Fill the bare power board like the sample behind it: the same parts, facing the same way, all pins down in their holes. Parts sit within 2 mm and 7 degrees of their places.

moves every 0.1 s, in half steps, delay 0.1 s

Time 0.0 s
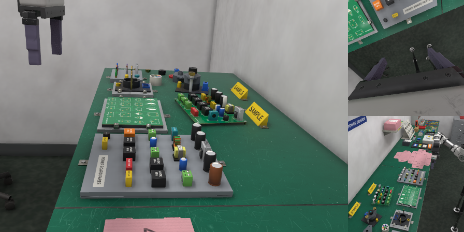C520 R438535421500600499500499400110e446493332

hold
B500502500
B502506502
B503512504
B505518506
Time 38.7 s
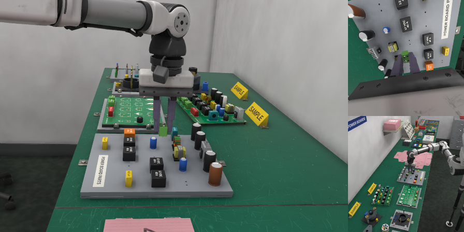C520 R498571424500600499401500487017e429504366

R446500614
R446500614
R446500612
R448500611
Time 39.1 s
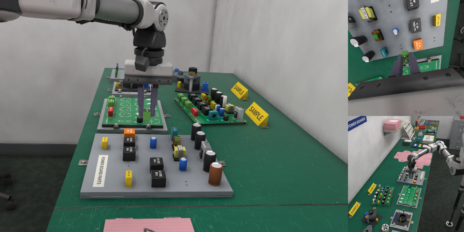C520 R488571447500600499401500487017e438502373

R448502611
R446500612
R446500612
R446500614
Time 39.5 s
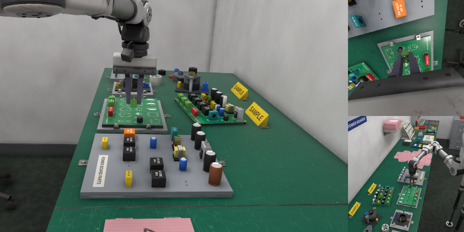C520 R477571470500600499401500487017e450500385

R448502613
R448500611
R447500609
R449500604
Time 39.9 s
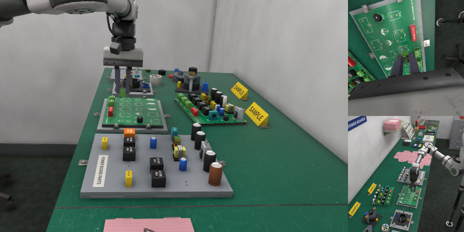C520 R466571493500600499401500487017e461499404

R455504594
R468518571
R479532545
R490536520
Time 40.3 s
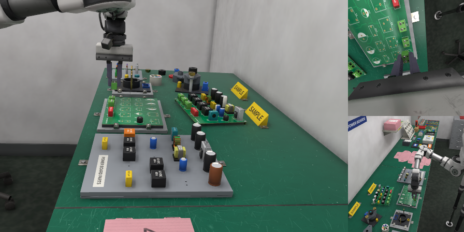C520 R457572512501600499401500487017e468499424

R496530506
R500518500
hold
hold
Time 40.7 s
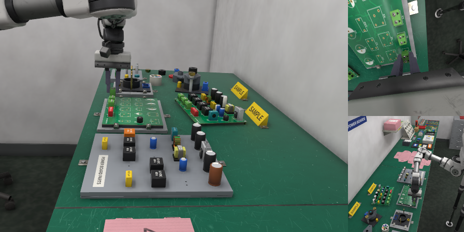C520 R456578515500600499401500487017e469502427

hold
R500504500
R500510500
R500512500
R500512500
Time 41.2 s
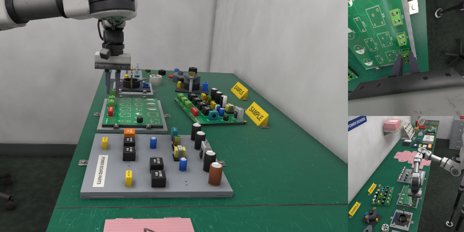C520 R456580515500600499401500487017e469503428

R500512500
R500512500
hold
hold
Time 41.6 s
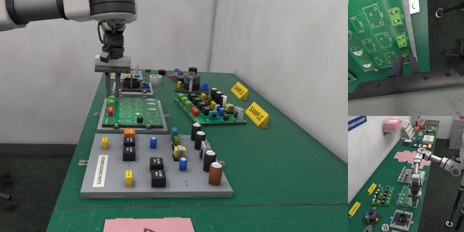C520 R456582515501600499401500487017e470504428

hold
R500502500500500500510
R500502500500500500507
hold
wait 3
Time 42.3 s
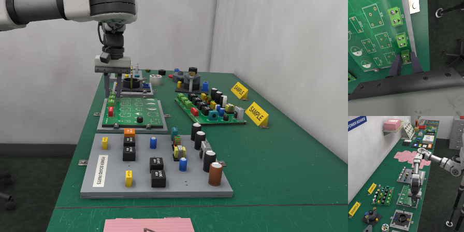C520 R456582515501600499401500487024e470504428

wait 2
R500484500
R501470497
R503468491
R506476479
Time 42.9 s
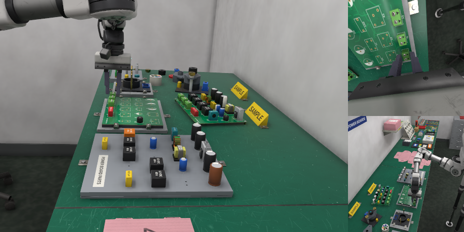C520 R456578515501600499401500487024e469503427

R514486451e488498443
R522494424500500500512
R530500398
R533500387
